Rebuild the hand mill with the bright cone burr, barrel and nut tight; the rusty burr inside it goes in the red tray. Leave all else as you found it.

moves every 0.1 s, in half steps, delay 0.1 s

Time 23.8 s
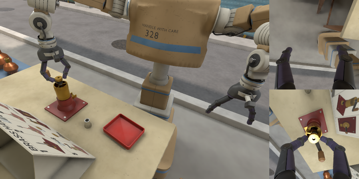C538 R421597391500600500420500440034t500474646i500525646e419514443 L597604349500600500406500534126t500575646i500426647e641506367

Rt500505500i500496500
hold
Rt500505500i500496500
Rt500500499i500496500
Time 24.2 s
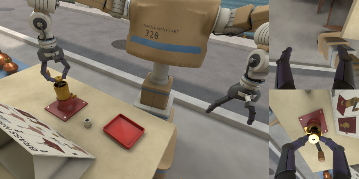C538 R421597391500600500420500439028t500477646i500522646e419514443 L597604349500600500406500534126t500575646i500426647e641506367

Rt500499499i500496500
Rt500504499i500497499
Rt500511497i500489496
Rt500517495i500482493
R503496504498492499500t500517494i500480492
R501496503498452499500i500479492
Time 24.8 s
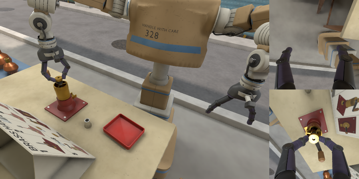C538 R421597391500600500421500439024t500479646i500519646e419514443 L597604349500600500406500534126t500575646i500426647e641506367

R501496503500406500500e509486495
R501496503499384502500
R501496503499376502500
R501496503500378500500
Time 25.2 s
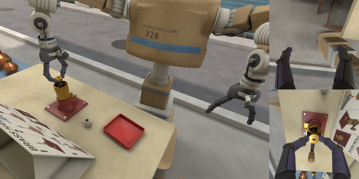C538 R421597391500600500465500406023t500480646i500519646e420512443 L597604349500600500406500534126t500575646i500426647e641506367

R501496503500378500500e512482490
R501498503500376500500
R501496503500378500500
R501496503500378500500e506498492
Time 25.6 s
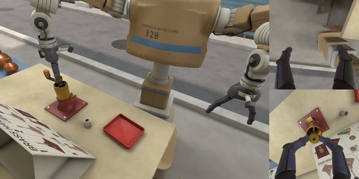C538 R421597391500600500541500409023t500480646i500519646e421509443 L597604349500600500406500534126t500575646i500426647e641506367

R499496502500376500500e501506494
R501496503499378502500
R502498501499378502500e503500493
R502496501500376500500
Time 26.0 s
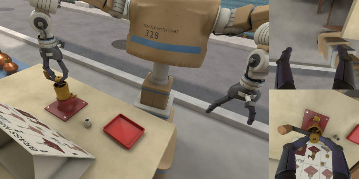C538 R421597391500600500599500485023t500480646i500520646e421509443 L597604349500600500406500534126t500575646i500426647e641506367

R501496503500376500500e503502493
R501496503499376502500
R501496503499376502500e500506496
R502496501500376500500
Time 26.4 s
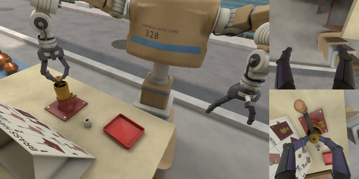C538 R421597391500600500574500568023t500480646i500520646e422508443 L597604349500600500406500534126t500575646i500426647e641506367

R501498503500376500500
R501496503500378500500e503502495
R501496503500376500500
R501496503500378500500e500506496
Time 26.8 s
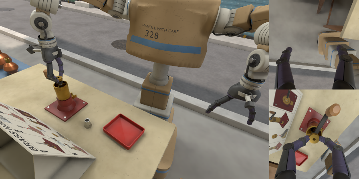C538 R421597391500600500493500600023t500480646i500520646e422509443 L598604349500600500406500534126t500575646i500426647e641506367

R501496503497376501500
R501498503498378499500e500504496
R501496503500374500500
R499496502500374500500
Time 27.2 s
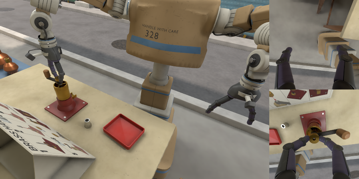C538 R421597391500600500419500559023t500480646i500520646e421509443 L597604349500600500406500534126t500575646i500426647e641506367

R501496503500384500500e505498494
R501496503500426500500
R501498503500470500500
hold
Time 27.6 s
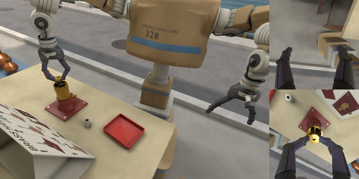C538 R421597391500600500401500490023t500480646i500519646e422508443 L598604349500600500406500534126t500575646i500426647e641506367

hold
Rt500511496i500483494
R501496503500504500500t500504499i500494498
R501496503500518500500t500499500i500501500
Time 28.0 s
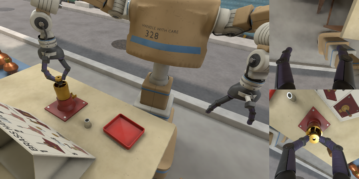C538 R421597391500600500401500484023t500480646i500519646e422508443 L597604349500600500406500534126t500575646i500426647e641506367

R502498501500536500500t500497500i500503500
R502498501498570499500t500496500i500504500
R501498503498602499500
R500498504500616500500i500502500
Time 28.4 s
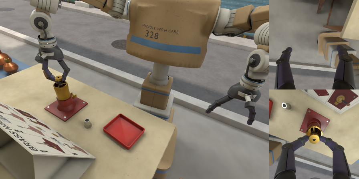C538 R421597391500600500402500522030t500476646i500523647e421509443 L597604349500600500406500534126t500575646i500426647e641506367

R501496503500618500500i500502500
R502498501500620500500
R502498501500620500500t500499500e502504492
R501498503500620500500
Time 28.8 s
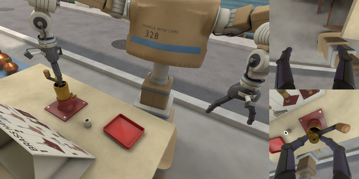C538 R421597391500600500453500588034t500475646i500525647e419513443 L597604349500600500406500534126t500575646i500426647e641506367

R501496503500620500500e505496494
R501498503500622500500
R502496501500622500500e504500493
R503498504500620500500e505494494
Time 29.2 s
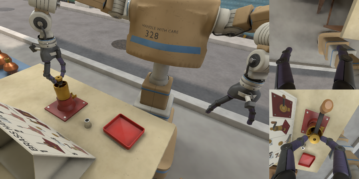C538 R421597391500600500527500596035t500474646i500525647e420513443 L597604349500600500406500534126t500575646i500426647e641506367

R503496504500620500500
R501496503500620500500e504500493
R501498503500620500500
R502498501500618500500e504500493
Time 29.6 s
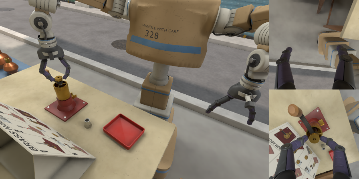C538 R421597391500600500595500532035t500474646i500525647e420512443 L597604349500600500406500534126t500575646i500426647e641506367

R501498503500620500500e505498494
R501496503500620500500
R503498504500620500500e503500495
R501498503498620499500
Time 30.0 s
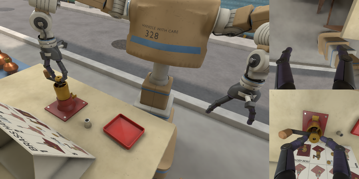C538 R421597391500600500586500449035t500474646i500525647e420513443 L598604349500600500406500534126t500575646i500426647e641506367

R502496501498622499500e504496495
R501498503500622500500
R501496503500620500500e504502493
R501498503500620500500e503498495
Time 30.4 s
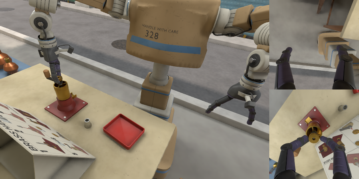C538 R421597391500600500515500401035t500474646i500525647e420513443 L597604349500600500406500534126t500575646i500426647e641506367

R501498503500620500500
R501496503498622499500e500506496
R501498503498612499500
R503496504500570500500
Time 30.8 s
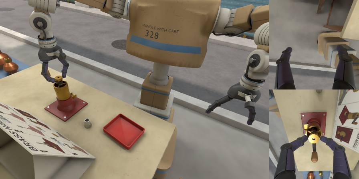C538 R421597391500600500434500424035t500474646i500525647e420513443 L597604349500600500406500534126t500575646i500426647e641506367

R503496504500528500500
R502498501
R502498501
Rt500505500i500495500
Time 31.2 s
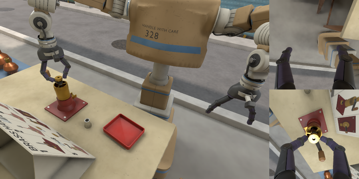C538 R421597391500600500419500441035t500474646i500525647e419514443 L597604349500600500406500534126t500575646i500426647e641506367

hold
Rt500505500i500495500
Rt500501500i500495500
Rt500504499i500495499
Rt500510496i500487495
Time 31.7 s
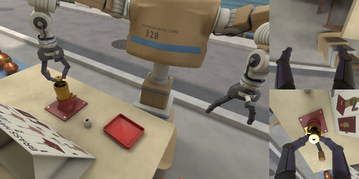C538 R421597391500600500420500440026t500478646i500520647e419514443 L597604349500600500406500534126t500575646i500426647e641506367

Rt500516494i500480491
Rt500516494i500479491
R501496503500492500500t500516494
R501496503500450500500i500479492
R501496503500406500500
R501496503500380500500e510484494
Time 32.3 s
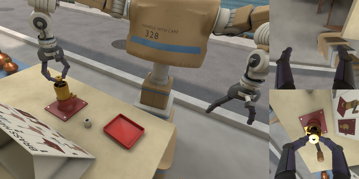C538 R421597391500600500429500430023t500479646i500519646e419514443 L597604349500600500406500534126t500575646i500426647e641506367

R501496503499378502500
R501496503499374502500
R501496503500376500500
R501496503500376500500e512480493
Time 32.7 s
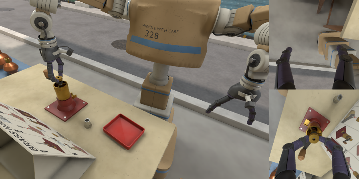C538 R421597391500600500508500400023t500480646i500519646e420511443 L598604349500600500406500534126t500575646i500426647e641506367

R499496502500376500500e508490493
R501496503500378500500
R499496502500376500500
R500496500500378500500e503500493
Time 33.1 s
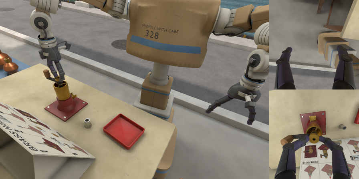C538 R421597391500600500583500444023t500480646i500519646e421509443 L598604349500600500406500534126t500575646i500426647e641506367

R502496501499376502500
R502496501499376502500e503502495
R502496501499374502500e501506494
R502496501500376500500
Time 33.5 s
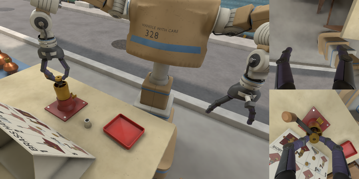C538 R421597391500600500598500518023t500480646i500520646e422508443 L597604349500600500406500534126t500575646i500426647e641506367

R501496503500376500500
R502496501500374500500e503502495
R502496501499376502500
R501496503499378502500e500506496
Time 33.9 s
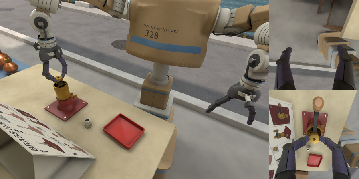C538 R421597391500600500537500593023t500480646i500520646e422508443 L597604349500600500406500534126t500575646i500426647e641506367

R501496503500378500500
R502498501500378500500e503502495
R502496501500374500500
R501496503500374500500e502500496
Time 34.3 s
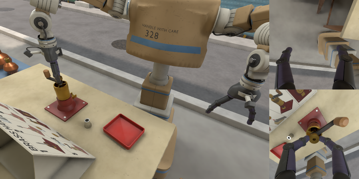C538 R421597391500600500452500588023t500480646i500520646e422509443 L597604349500600500406500534126t500575646i500426647e641506367

R501496503500376500500
R501496503500380500500
R501496503500384500500
R501496503498424499500e502502496
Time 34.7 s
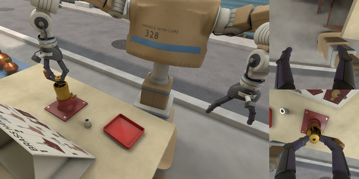C538 R421597391500600500402499518023t500480646i500519646e422507443 L597604349500600500406500534126t500575646i500426647e641506367

R501496503498470499500
hold
hold
Rt500511496i500483493
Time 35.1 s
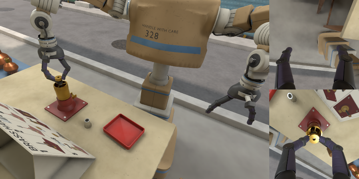C538 R421597391500600499401500484023t500480646i500519646e422507443 L597604349500600500406500534126t500575646i500426647e641506367

R501498503500504500500t500504499i500494498
R501498503500516500500t500499500i500501500
R501496503500536500500t500497500i500503500
R502498501500568500500t500496500i500504500
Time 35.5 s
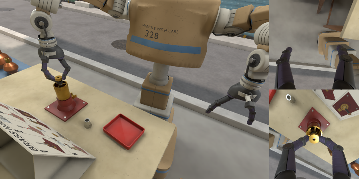C538 R421596391500600499400500492026t500478646i500521647e422508443 L597604349500600500406500534126t500575646i500426647e641506367

R501498503500596500500
R501498503500610500500t500499500i500502500
R501498503500610500500t500499500i500502500
R502498501500612500500
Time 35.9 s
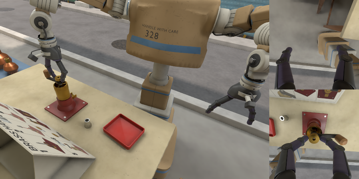C538 R421597391500600500417500556032t500475646i500524647e421510443 L597604349500600500406500534126t500575646i500426647e641506367

R501496503500612500500
R501496503500614500500e503500495
R501498503500614500500
R504498502500612500500e503500495
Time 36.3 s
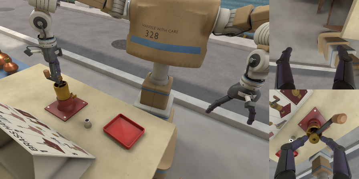C538 R421596391500600500484500599034t500474646i500525647e420512443 L597604349500600500406500534126t500575646i500426647e641506367

R503498504500610500500e503500495
R501496503500614500500
R501496503500612500500e503502495
R501498503500612500500e505496494
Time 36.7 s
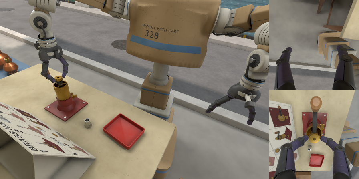C538 R421596391500600500560500580034t500474646i500525647e420513443 L597604349500600500406500534126t500575646i500426647e641506367

R502496501500606500500
R502498501500566500500
R501498503500528500500
hold
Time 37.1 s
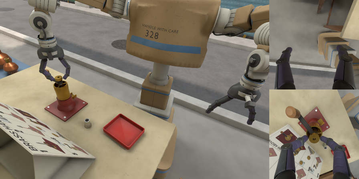C538 R421597391500600500595500532034t500474646i500525647e420513443 L597604349500600500406500534126t500575646i500426647e641506367

hold
Rt500505500i500495500
hold
Rt500505500i500495500
Rt500505500i500495500
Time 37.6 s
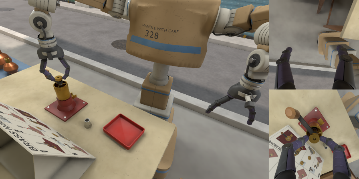C538 R421596391500600500595500531028t500478646i500523647e420513443 L597604349500600500406500534126t500575646i500426647e641506367

Rt500503499i500494498
Rt500509497i500486495
Rt500514494i500478491
Rt500515494i500478491
R501498503500492500500t500516494i500477491
R501496503500452500500t500515494
R501496503500410500500e509486495
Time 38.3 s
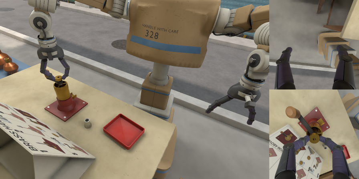C538 R421597391500600500593500537023t500481646i500520646e420513443 L597604349500600500406500534126t500575646i500426647e641506367

R501496503500390500500
R501494503500384500500
R501494503499382502500
R501494503497382501500
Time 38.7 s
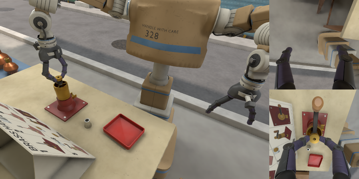C538 R421596391500600500539500592023t500481646i500520646e421510443 L598604349500600500406500534126t500575646i500426647e641506367

R501494503498384499500
R501494503500384500500
R501492503500382500500e502504492
R501492503500382500500e501504494
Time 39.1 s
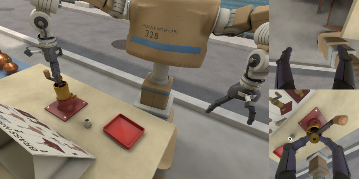C538 R421596391500600500457500590023t500481646i500520646e422508443 L597604349500600500406500534126t500575646i500426647e641506367

R499492502500382500500e502502496
R501492503499384502500e504496495
R501494503500384500500
R501496503500390500500
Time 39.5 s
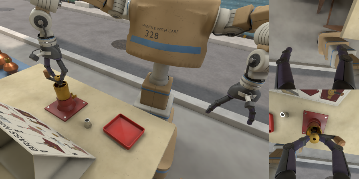C538 R421596391500600500404500528023t500481646i500520646e422508443 L598604349500600500406500534126t500575646i500426647e641506367

R502496501500430500500
hold
hold
hold
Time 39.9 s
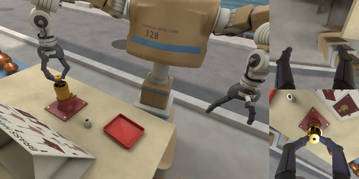C538 R421595391500600500401500486023t500481646i500520646e423506443 L597604349500600500406500534126t500575646i500426647e641506367

R501494503
R501490503t500514495i500479492
R501482503
R503474504i500480492
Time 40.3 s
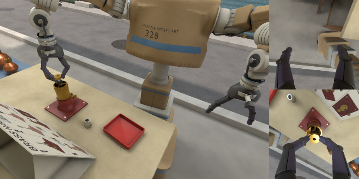C538 R421594391500600500401500487023t500480646i500520646e423506443 L597604349500600500406500534126t500575646i500426647e641506367

R513464511500508500500t500513495
R527458522500516500500
R552478539500526500500
R572504553500532500500
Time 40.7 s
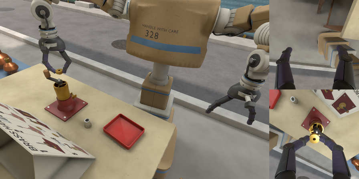C538 R423588393500600500400500492023t500480646i500520646e423503446 L597604349500600500406500534126t500575646i500426647e641506367

R570540552500536500500
R562566546501536498500
R556582541501536498500e487538485
R551584536501536498500e488546479
